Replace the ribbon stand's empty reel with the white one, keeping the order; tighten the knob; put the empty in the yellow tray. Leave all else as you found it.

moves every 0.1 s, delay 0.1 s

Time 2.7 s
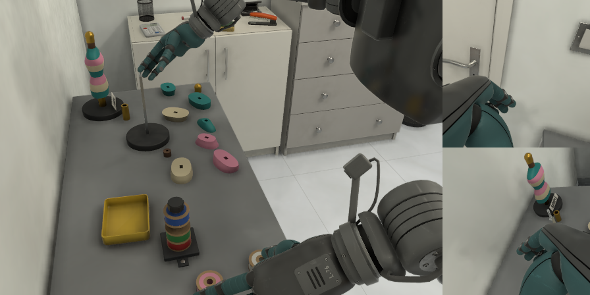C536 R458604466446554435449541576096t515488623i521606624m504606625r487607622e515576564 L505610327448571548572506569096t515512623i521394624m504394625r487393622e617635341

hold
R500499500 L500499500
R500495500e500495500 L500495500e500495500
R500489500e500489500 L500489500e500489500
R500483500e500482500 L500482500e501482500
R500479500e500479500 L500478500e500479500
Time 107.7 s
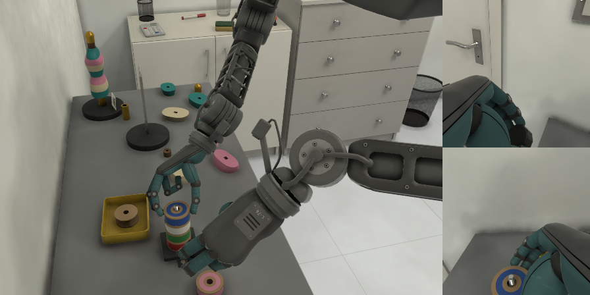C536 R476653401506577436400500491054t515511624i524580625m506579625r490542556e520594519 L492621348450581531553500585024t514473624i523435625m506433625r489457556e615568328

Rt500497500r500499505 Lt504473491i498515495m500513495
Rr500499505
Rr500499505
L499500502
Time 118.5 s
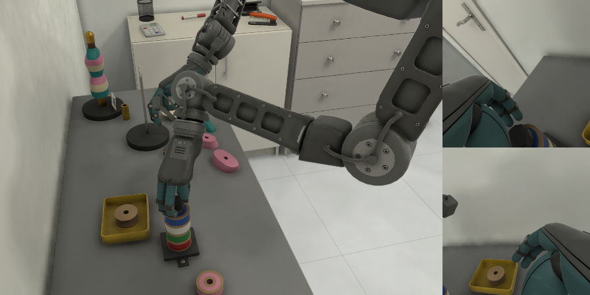C536 R472630452506577436400500491068t515505625i524588625m506588625r490540566e518560565 L477646400500600501519500598046t515484624i524423626m506423626r490460566e562596378

hold
hold
hold
hold
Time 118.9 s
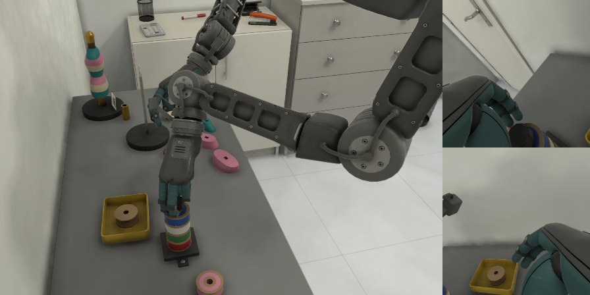C536 R472630451506577436400500491068t515505625i524588625m506588625r490540566e518560565 L477646400500600500517500599046t515484624i524423626m506423626r490460566e561596381

L500500500500501500500t500495500i500506500m500506500
L500500500500502500500
L500500500500502500500i500506500m500506500
L500500500500503500500t500496500i500506500m500506500
L500500500500504500500t500496500i500506500m500506500
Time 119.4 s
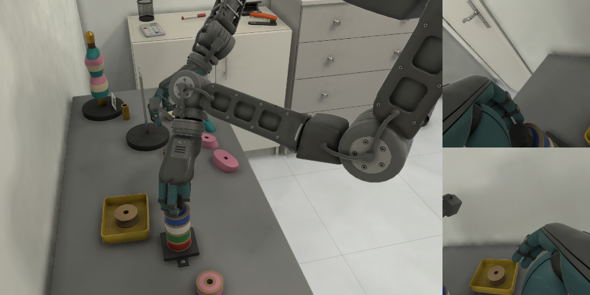C536 R472630451506577436400500491068t515505625i524588625m506588625r490540566e518560565 L477646400500600500519500598035t515479624i524429626m506429626r490460566e561596380

L500500499500508500500i500506499m500503499e502500488
L500500500500525500500t500496500i500501499m500500499
L499500501500544500500t500501500i500502499m500502499
L501500500500556500500t501490498i499506499m500507498r500500499e518493439
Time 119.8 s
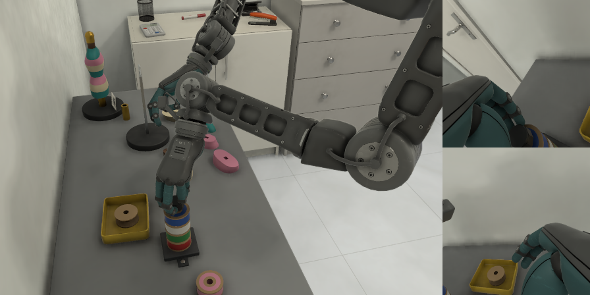C536 R472630452506577436400500491068t515505625i524588625m506588625r490540566e518560565 L476646400500600500541500591029t515476624i524433625m506431625r490460566e563596375

L501500499500558500500t502480494i499512497m500512496r500500497
L501500500500559500500t502472491i498515496m500514495
L501500500500559500500r500500497e502473438
L501500500500559500500t501473491m499514495r500500497
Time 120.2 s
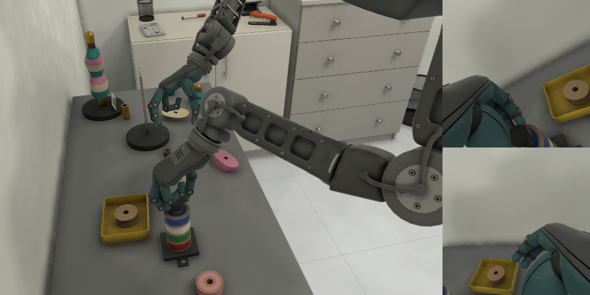C536 R472630452506577436400500491068t515505625i524588625m506588625r490540566e518560565 L477646400500600499594500534025t516474624i524435625m506433625r490460563e569592351

L501500500500558500500
L501500500500555499500r500500497
L501500500501553499500e468457463
L501500500501548499500r500499497
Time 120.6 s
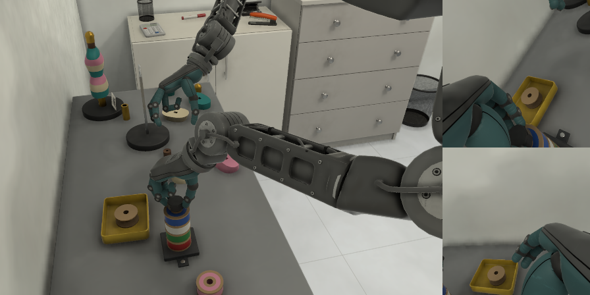C536 R472630451506577436400500491068t515505625i524588625m506588625r490540566e518560565 L477646400500600499591499458024t515474624i524436625m506434625r490460560e565579331

L500500500501543500500
L500500500500539500500
L500500499500538500500t504473491r500499499
L499500499499539499500
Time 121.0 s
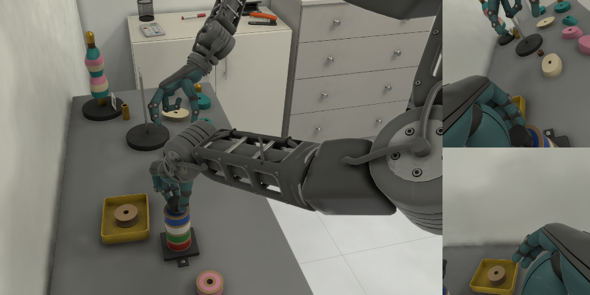C536 R472630451506577436400500491068t515505625i524588625m506588625r490540566e518560565 L478646400500600500552500415024t514474624i524436625m506434625r490459557e551564323

L499500500500539499500
L499500500500545499500t502473491r500499499
L499501499500552500500
L499501500499557500500
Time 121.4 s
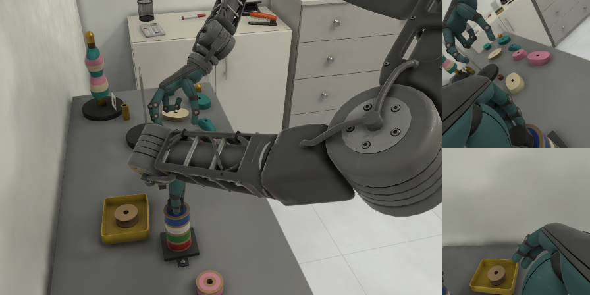C536 R473630451506577436400500491068t515505625i524588625m506588625r490540566e518560565 L478646399500600500497500400024t516474624i524436625m506434625r490457556e541561327

L499501500499558500500
L498501500499559500500
L498501500499559500500e462492545
L498501500499559500500
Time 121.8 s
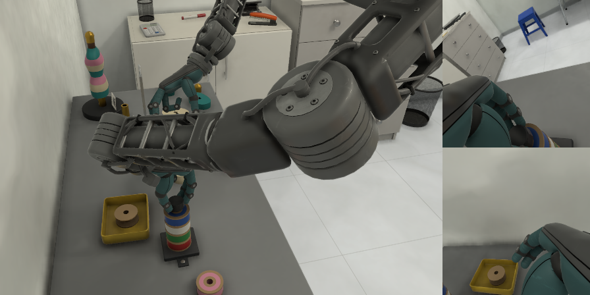C536 R473630451506577436400500491068t515505625i524588625m506588625r490540566e518560565 L477646399500600501426500432024t516474624i524436625m506434625r490457556e527561341

L498501501498559500500
L499501501498559500500
L499501501498558500500e482489531
L499501501499543500500
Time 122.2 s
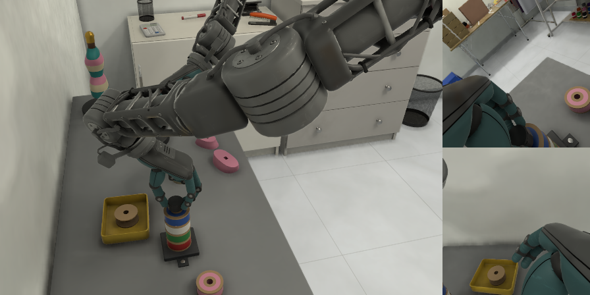C536 R472630451506577436400500491068t515505625i524588625m506588625r490540566e518560565 L477646399500600501400500506024t516474624i524436625m506434625r490457556e516558356

L499500501499521500500t500473491
hold
hold
L500501501t501476492i498512496m500512495
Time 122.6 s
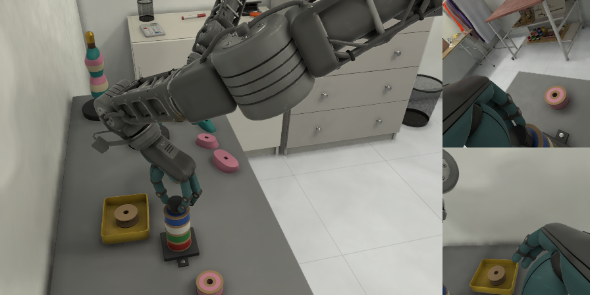C536 R472630451506577436400500491068t515505625i524588625m506588625r490540566e518560565 L477646398501600500406501533024t515474624i524436625m506434625r490457556e512555361

L500501501500498501500t500489497i499505498m500506498
L500501501500497501500t500501500i500499500m500499500
L500501501500492500500t500503500i500497500m500498500
L500501501501475500500t500504500i500496500m500496500
L500500500501455500500t500510500i500488500m500490500r500501503
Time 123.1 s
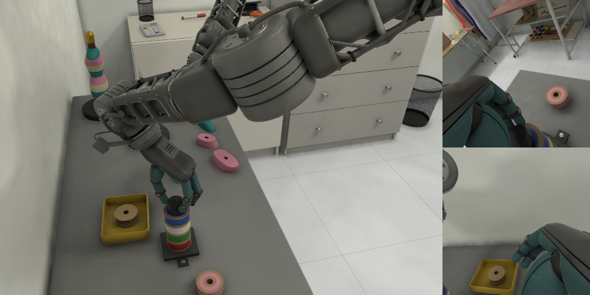C536 R472630451506577436400500491068t515505625i524588625m506588625r490540566e518560565 L477646399500600500404500529028t515476624i524434625m506432625r490457556e513556360

L500500499500444500500t500508500i499488500m500490500r500502506e517509471
L500500499500442500500t501504500i500491500m500494500r500503507
L501500501501442500500i500498500r500502506e526507459
L502500500501442500500i500502500r500501504
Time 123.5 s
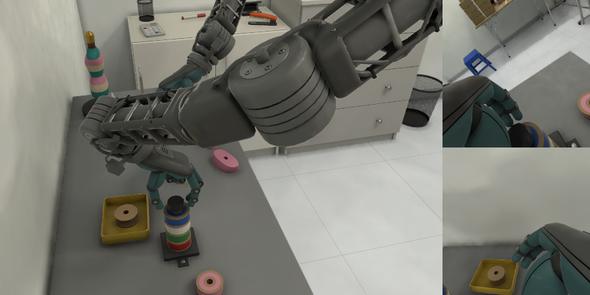C536 R472630452506577436400500491068t515505625i524588625m506588625r490540566e518560565 L477646399500600499408500462048t515484624i524421625m506422625r490459561e519559351

L501499501501442500500i500502500r500500503
L501500501501442500500e539504458
L501500501501442501500
L501500500501444501500m501501500
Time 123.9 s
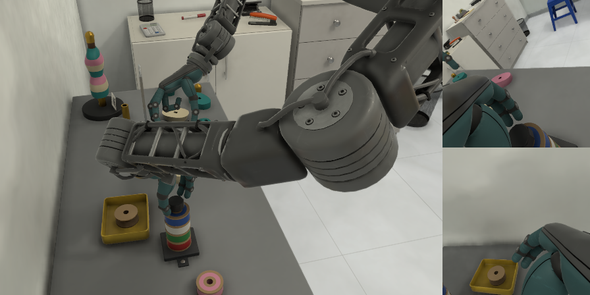C536 R472630452506577436400500491068t515505625i524588625m506588625r490540566e518560565 L477646399500600499464500407046t515484624i524423625m506422625r490460566e533562334

L501499502501451501500
L502500502501459501500
L501500502501463500500e522504489
L501500501501463500500
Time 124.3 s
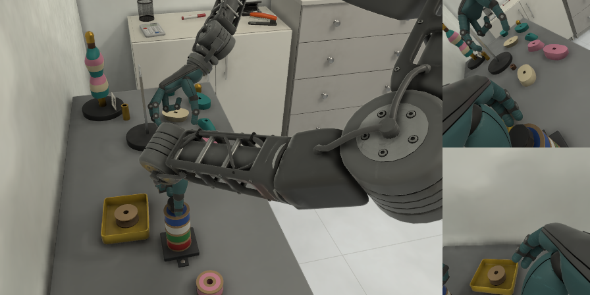C536 R472630452506577436400500491068t515505625i524588625m506588625r490540566e518560565 L477646400500600499531499405046t515484624i524423625m507423625r490460566e545561324

L501500501501463500500
L500500501500463500500
L499500501500459500500
L499500500500452501500
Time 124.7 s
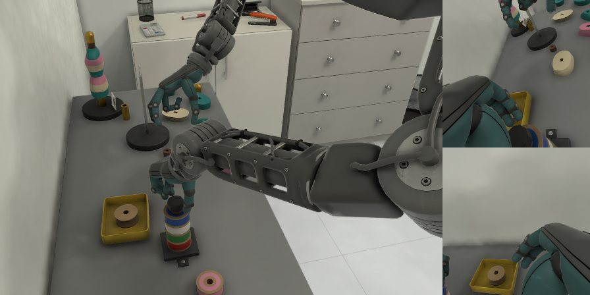C536 R472630451506577436400500491068t515505625i524588625m506588625r490540566e518560565 L478646400501600500573499432046t515484624i524423625m507423625r490460566e555567323

L499500499500447501500
L499500499500443501500
L498500500500442501500e514538552
L499500500500441500500
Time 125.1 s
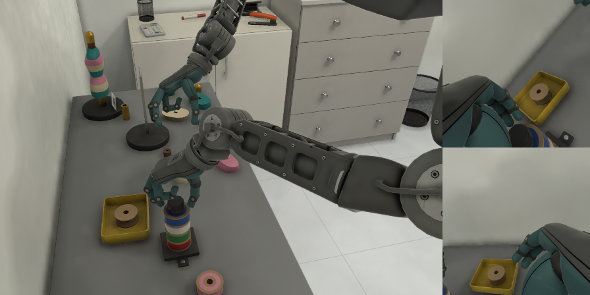C536 R473630451506577436400500491068t515505625i524588625m506588625r490540566e518560565 L477646400500600501600500494046t515484624i524423625m507423625r490460566e567583336

L499500500500441500500
L500501500500441499500e490521565
L500501501499441499500
L499500501499441499500
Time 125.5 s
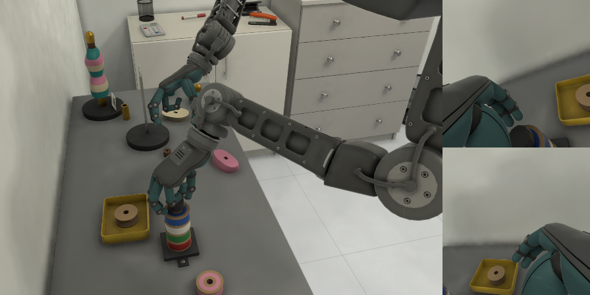C536 R472630452506577436400500491068t515505625i524588625m506588625r490540566e518560565 L477646400500600502573499568046t515484624i524423625m507423625r490460566e567594359

L501500502499451499500e479502553
L502501503499472499500
L501500500
L500500500
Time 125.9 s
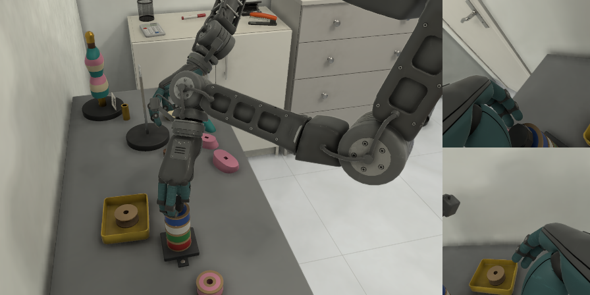C536 R472630452506577436400500491068t515505625i524588625m506588625r490540566e518560565 L477646400500600500517500598046t515484624i524423625m507423625r490460566e560596379

hold
hold
hold
L500500500500501500500t500495500i500505500m500505500
L500500500500502500500
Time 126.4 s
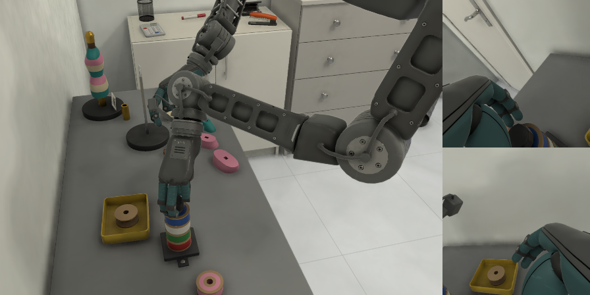C536 R472630451506577436400500491068t515505625i524588625m506588625r490540566e518560565 L477646400500600500517500599046t515484624i524423625m507423625r490460566e560596379

L500500500500503500500i500505500m500505500
L500500500500503500500t500496500i500505500m500505500
L500500500500504500500i500505500m500505500
L500500500500508500500t500497500i500505500m500505500
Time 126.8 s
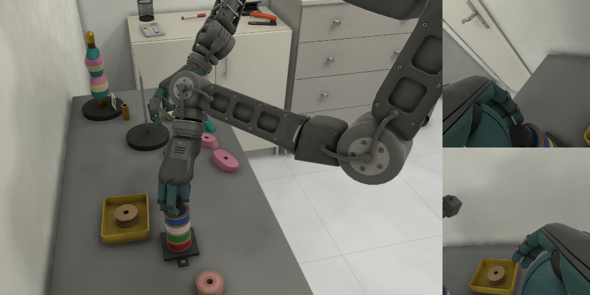C536 R472630451506577436400500491068t515505625i524588625m506588625r490540566e518560565 L477646400500600500520500598035t515479624i524429625m507429625r490460566e560596378

L500500500500525500500t500496500i500505500m500506500
L500500500500544500500i500505500m500500499
L501500500500556500500t499501500i500505500e517492439
L501500500500558500500t500490498i499504499m499506498r500500499
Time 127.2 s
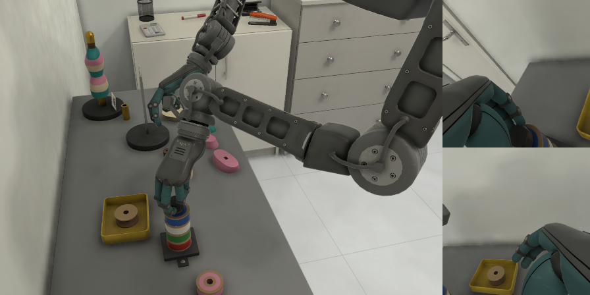C536 R472630452506577436400500491068t515505625i524588625m506588625r490540566e518560565 L476646400500600500550500587028t516476624i524434626m507433626r490460566e564596369

L501500500500558500500t501480494i498509497m499512496r500500497e508478435
L501500501500558500500t502471490i498513495m499515495
L501500500500559499500r500500497
L501500500500558499500i498514496m500515495r500500497e486463448
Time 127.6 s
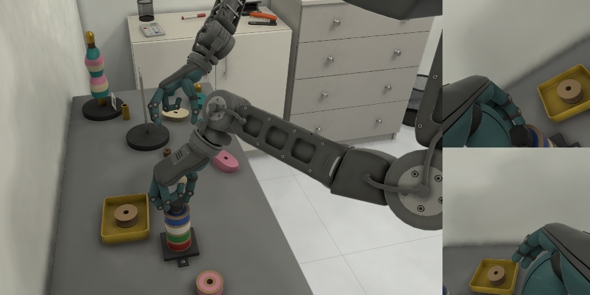C536 R472630452506577436400500491068t515505625i524588625m506588625r490540566e518560565 L477646400500600499597500525025t516474624i524435625m506434625r490460564e568588344

L501500500501555500500
L501500500501552500500m500515494r500500497
L501500500501548499500
L500500500500542499500r500499497
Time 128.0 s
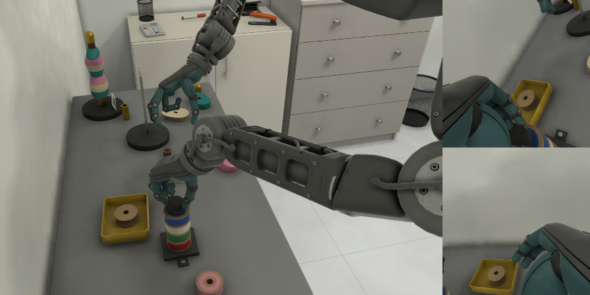C536 R472630451506577436400500491068t515505625i524588625m506588625r490540566e518560565 L477646400500600499587500450024t515474624i524436625m507433625r490460560e561574327

L500500500500538499500
L500500500500537499500
L500500499500538499500t502477493i498510496m499513495r500499498
L500500500500538500500t501479494i499509497m499512496
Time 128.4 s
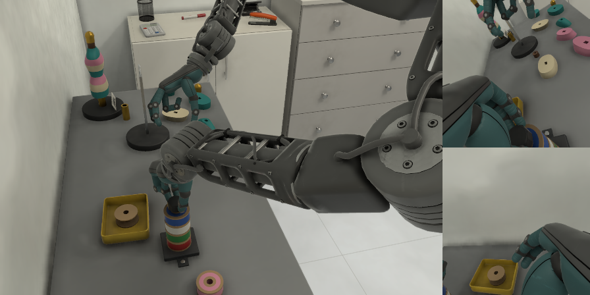C536 R472630451506577436400500491068t515505625i524588625m506588625r490540566e518560565 L478646400500600500548500412024t516474624i524436625m507434625r490459558e547561322

L499500500500542500500t501475492i498511496m499514495r500499499
L499501500499550500500t501472491i498513496r500498499
L499501500499556499500
L499500500499558499500
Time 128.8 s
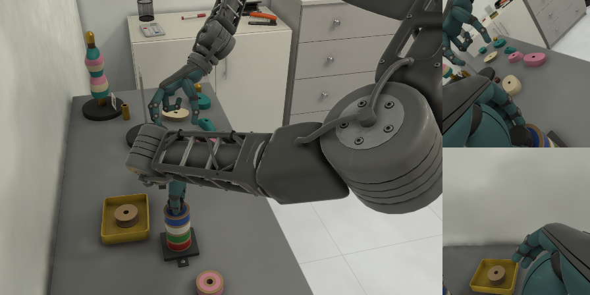C536 R473630451506577436400500491068t515505625i524588625m506588625r490540566e518560565 L478646399500600500491500400024t516474624i524436625m506434625r490458556e538561329

L498501500499559499500m500515494e461495544
L498501500499559500500
L499501500499559500500
L499501500499559500500e473491542
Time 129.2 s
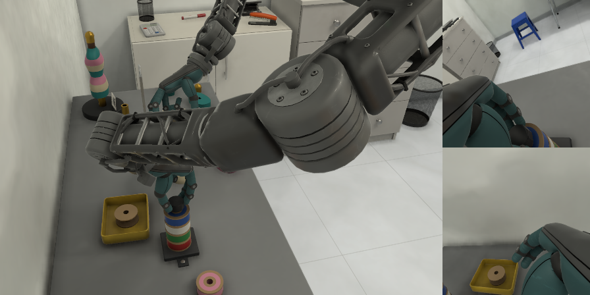C536 R473630451506577436400500491068t515505625i524588625m506588625r490540566e518560565 L477646399500600500423500437024t516474624i524435625m507434625r490456555e523560344

L499501500499559500500
L499501500498559500500
L499501500498547500500
L499500500499526500500
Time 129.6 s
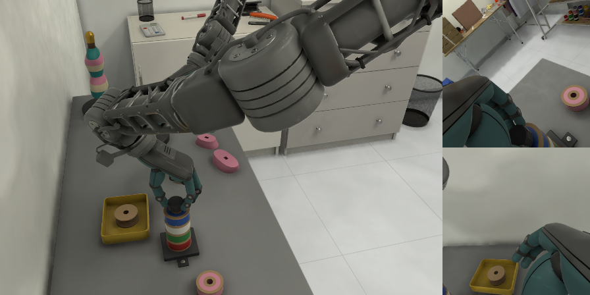C536 R472630451506577436400500491068t515505625i524588625m506588625r490540566e518560565 L477646399500600501401500512024t516474624i524436625m507434625r490456555e514556358

hold
hold
L500501501
Lt501479494i499509497m499512496
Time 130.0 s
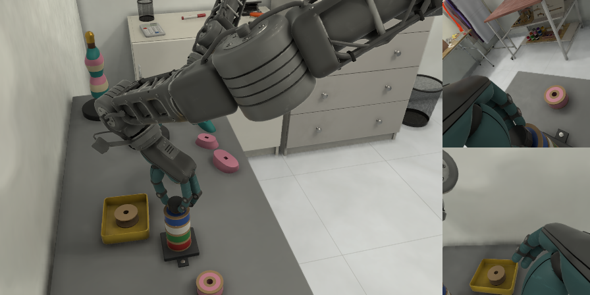C536 R473630452506577436400500491068t515505625i524588625m506588625r490540566e518560565 L477646398500600500406500534024t515474624i524436625m507434625r490456555e513555361

L500501501500499500500t500493498i500503499m500504499
L500501501500498500500t500501500i500499500m500499500
L500501500500496500500t500503500i499497500m500497500
L500501500500492501500t500505500i499495500m500495500e500499497
L500500501500475501500t500510500i499487500m500489500r500502504
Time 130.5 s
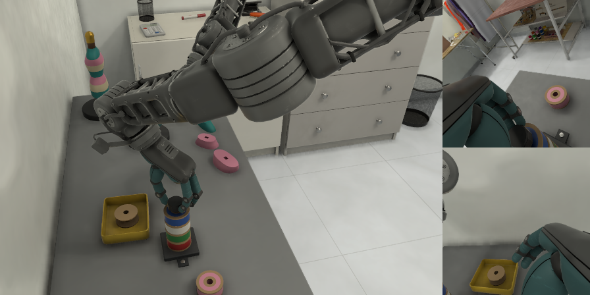C536 R472630451506577436400500491068t515505625i524588625m506588625r490540566e518560565 L477646398500600500405500531028t515476624i524434625m507432625r490456555e513556361

L500500500500456500500t500507500i500489500m500491500r500501505
L501500499500444499500t500504500i500494500m499495500r500501505e516509472
L501500499501441500500r500501506
L500499501501441500500m500501500
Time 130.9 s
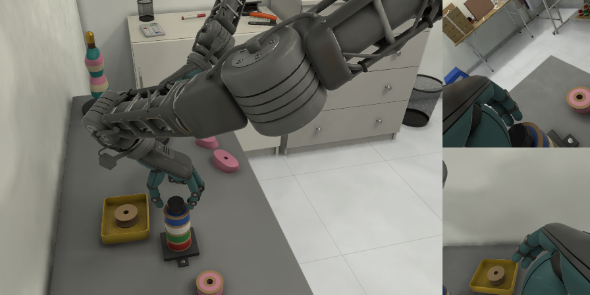C536 R472630452506577436400500491068t515505625i524588625m506588625r490540566e518560565 L477647399500600500402500481047t515484624i523422625m507422626r490458560e516558354

L501500501501442500500t500499500r500501504e532508457
L501500502501442500500r500501502
L501500501501442501500r500501502
L501500501501443501500e538501461
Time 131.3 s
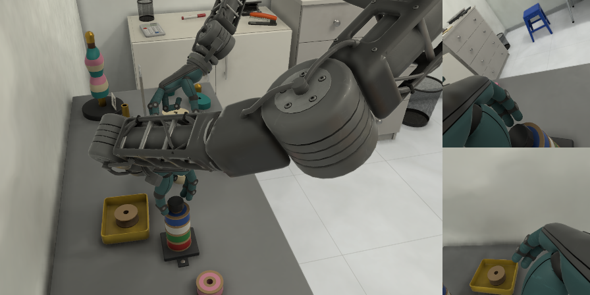C536 R472630452506577436400500491068t515505625i524588625m506588625r490540566e518560565 L477646399500600499446500416046t515484624i523423625m507423626r490459565e528561338

L501499501501445501500
L501499502501451500500e534503476
L501500501501457500500e533510486
L501501502501461500500
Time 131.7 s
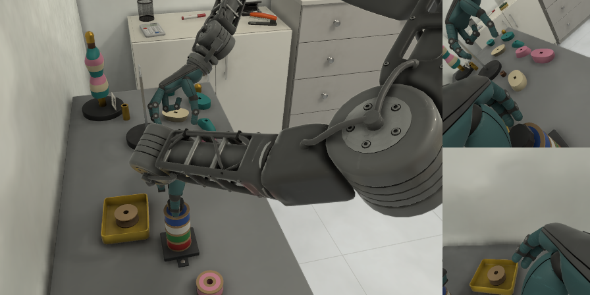C536 R472630451506577436400500491068t515505625i524588625m506588625r490540566e518560565 L477646399500600499518499402045t515483624i523423625m507423626r490460566e543561325

L500500501501462501500
L500499501501463501500
L501500501500463500500
L500500501500458500500
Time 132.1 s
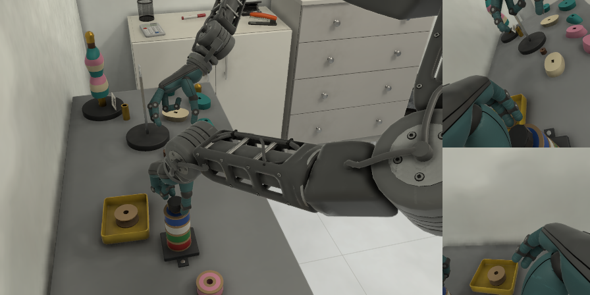C536 R472630451506577436400500491068t515505625i524588625m506588625r490540566e518560565 L477646400500600500565500424045t515483624i523423625m507423626r490460566e553566323

L499500500500452500500
L499500500500446501500
L499500499500443501500
L499500500500441501500
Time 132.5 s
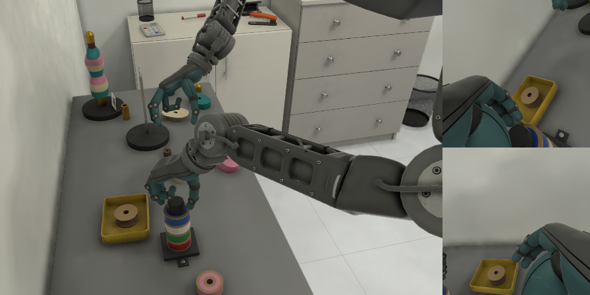C536 R473630451506577436400500491068t515505625i524588625m506588625r490540566e518560565 L477646400501600500597499477045t515483624i523423625m507423626r490460566e566580333

L499500500500441500500e505532559
L499501500499441500500
L499500500499441500500
L500501501500441499500e483513566
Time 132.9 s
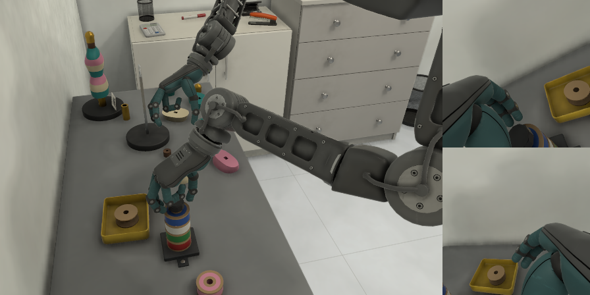C536 R472630451506577436400500491068t515505625i524588625m506588625r490540566e518560565 L477646399500600501584500554045t515483624i523423625m507423626r490460566e569593355

L500501502500441499500
L499500501499454499500
L500500502499475499500
L501500501
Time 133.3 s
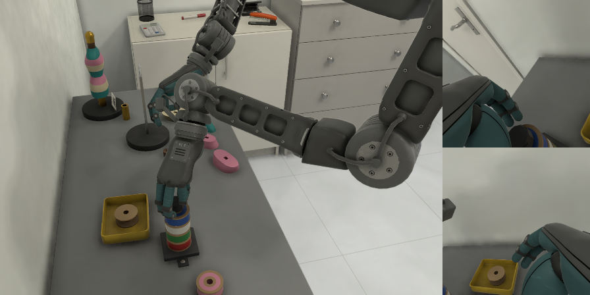C536 R472630452506577436400500491068t515505625i524588625m506588625r490540566e518560565 L476646400499600501523499597045t515483624i523423625m507423626r490460566e562596379

L501500500
hold
hold
hold
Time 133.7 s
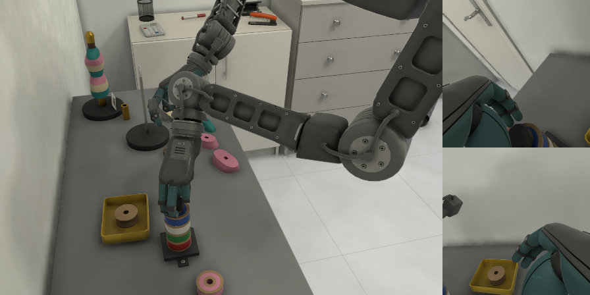C536 R472630452506577436400500491068t515505625i524588625m506588625r490540566e518560565 L477646400500600500517500599045t515483624i523423625m507423626r490460566e561596381

L500500500500501500500t500495500i500505500m500505500
L500500500500502500500
L500500500500503500500i500505500m500506500
L500500500500503500500t500496500i500505500m500506500
L500500500500503500500t500496500i500505500m500506500
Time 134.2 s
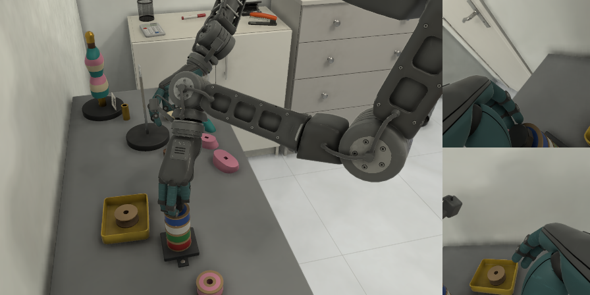C536 R472630451506577436400500491068t515505625i524588625m506588625r490540566e518560565 L477646400500600500519500598036t515479624i523428625m507428626r490460566e561596381

L500500500500507500500t500496500i500505500m500506500
L499500500500525500500t500496500i500505500m500500499e509500472
L500500500500545500500t500499500i500501500m500502499
L500500500500556500500t501490497i500504498m499507497r500500499
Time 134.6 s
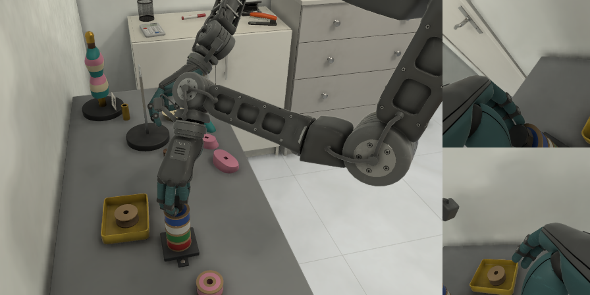C536 R472630452506577436400500491068t515505625i524588625m506588625r490540566e518560565 L476646400500600500533500594028t515476625i523433626m507432626r490460566e563597376

L501500500500558500500t501479494i499509497m499512496r500500497e515487435
L501500500500558500500t501472490i498513496m499515494
L501499499500559500500t501474491r500500497
L501499499500559500500t501474491m500515495r500500497e494467441
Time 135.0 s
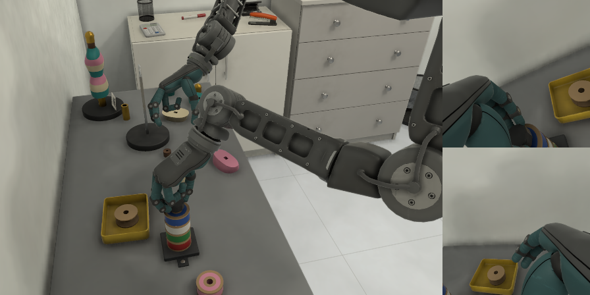C536 R472630452506577436400500491068t515505625i524588625m506588625r490540566e518560565 L477647400500600500590500544025t516473624i523435625m506433625r490460564e569592352

L501499499500558500500r500500497
L501499500500555500500t500474491r500500497
L500500500501553499500m499515494r500500497
L500500500501548499500
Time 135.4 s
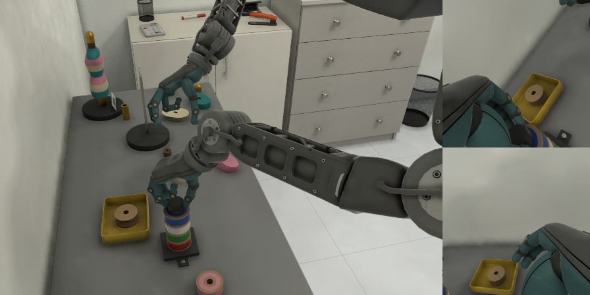C536 R472630451506577436400500491068t515505625i524588625m506588625r490540566e518560565 L477647400500600499594500466024t516473624i523435625m506433626r490460560e565579331

L500499500500543500500r500499498
L499500500500539500500
L499500499500538499500t502475491i499511497r500499498
L498500499500538499500t501476492m500514495r500499499
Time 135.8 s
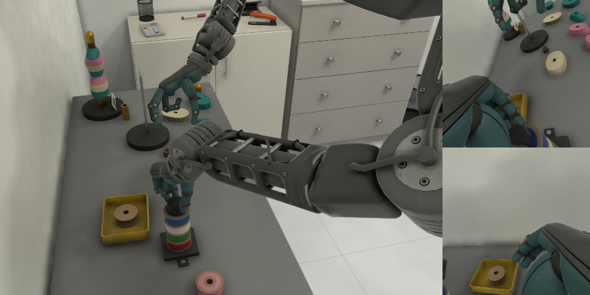C536 R472630451506577436400500491068t515505625i524588625m506588625r490540566e518560565 L478647400500600499558500418024t515473624i523435625m505433625r490459558e552565323

L498500500500539500500t501474491m500515495r500499499
L498500500500545500500m500515494r500499499
L498500500499552500500r500499499
L498500500499557500500t500474491
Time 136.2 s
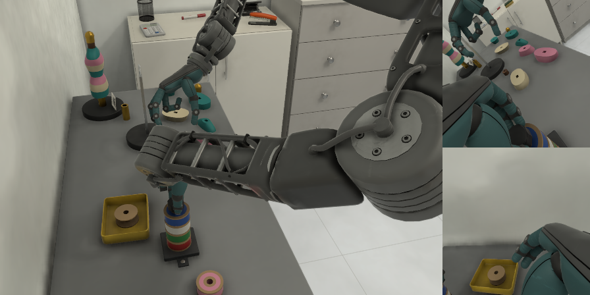C536 R473630451506577436400500491068t515505625i524588625m506588625r490540566e518560565 L478647399500600500515500401024t516473624i523435625m506433625r490458556e542562327

L498500500499559500500
L498500500499559499500e459493544
L498500501499559499500
L498500501499559500500
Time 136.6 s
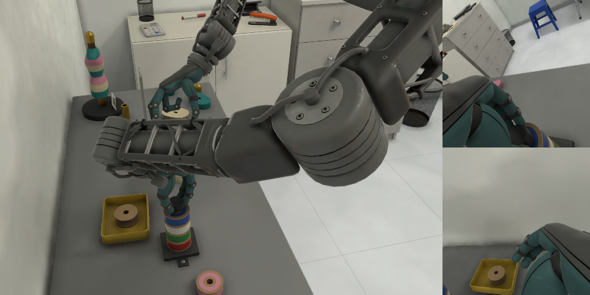C536 R473630451506577436400500491068t515505625i524588625m506588625r490540566e518560565 L477647399499600501434500425024t516473624i523435625m506434625r490457556e527561341

L499500501499559500500e473491541
L499500501498559500500
L499500501498558500500t499474490
L500500500499543500500
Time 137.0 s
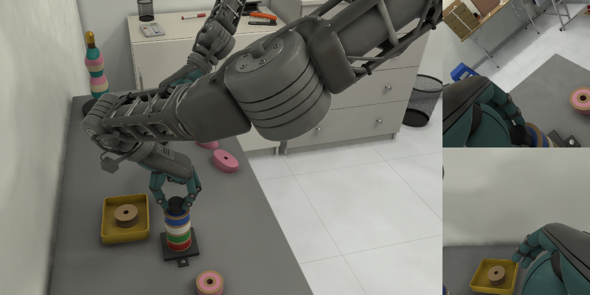C536 R472630451506577436400500491068t515505625i524588625m506588625r490540566e518560565 L477647398500600501400500496024t516473624i523435625m506434625r490457556e515558356

L500500501499522500500
Lt499474491m500514495
Lt499476492i499509497m500512495
Lt498481495i499506498m500510497
